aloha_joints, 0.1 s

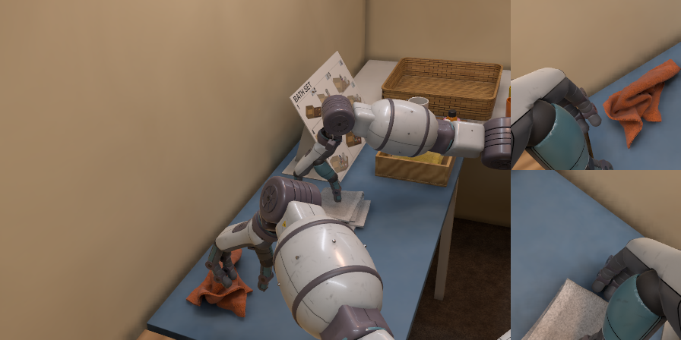R joints 54 32 -27 91 36 -90 23, 750 -274 840, -32 1 -95, 95 0 -32, 68, tips 21 14 153, 30 102 154, 6 102 154. L joints 72 45 -56 106 37 -77 51, 759 193 940, 0 0 -100, -100 0 0, 52, tips 21 -22 153, 30 -94 155, 6 -94 155. Torso joints 498. Camera 343 943 1693, 38 -77 -50, -91 -40 -8
[1.250, 0.792, -0.984, 1.858, 0.645, -1.346, 0.899, 0.43, 0.021, -0.022, 0.153, 0.030, -0.094, 0.155, 0.006, -0.094, 0.155, 0.948, 0.560, -0.473, 1.581, 0.622, -1.577, 0.407, 0.57, 0.021, 0.014, 0.153, 0.030, 0.102, 0.154, 0.006, 0.102, 0.154, 0.498]

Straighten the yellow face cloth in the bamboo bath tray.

[1.250, 0.793, -0.984, 1.858, 0.645, -1.346, 0.899, 0.44, 0.021, -0.022, 0.153, 0.030, -0.094, 0.155, 0.006, -0.094, 0.154, 0.950, 0.559, -0.473, 1.579, 0.622, -1.578, 0.406, 0.56, 0.021, 0.014, 0.154, 0.030, 0.101, 0.154, 0.006, 0.102, 0.154, 0.498]
